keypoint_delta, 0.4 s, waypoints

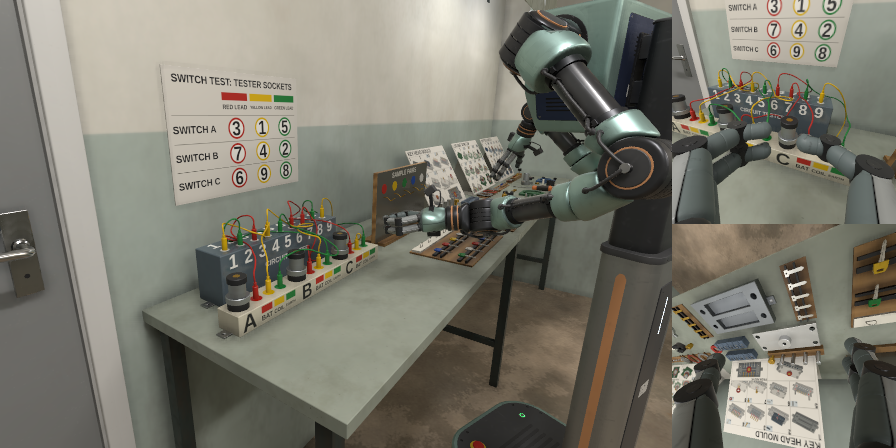R 630 196 1421, -11 89 44, -78 19 -59, 126, tips 0 -75 146, 12 74 147, -12 74 147. L 124 257 929, -93 14 33, 33 -1 94, 24, tips 0 21 130, 12 -20 131, -12 -20 131. Base. Camera 420, 0 28 96, 100 -1 0

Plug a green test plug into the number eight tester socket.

R499500500i500500500m500500500 L510506500497509492499509482t500501500i500500500m500500500 B500500500
